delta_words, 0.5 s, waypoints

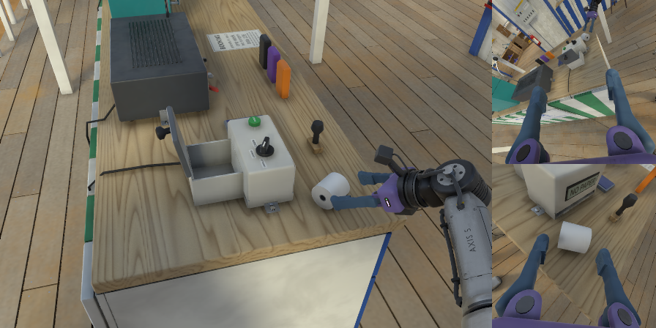R 209 562 574, -59 57 56, 69 0 72, 81. L -460 289 385, 81 39 44, 32 34 -88, 100. Camera 623, 0 65 76, 100 0 0

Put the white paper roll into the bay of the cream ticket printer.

R left 29 down 27 away 28 close 5 L right 0
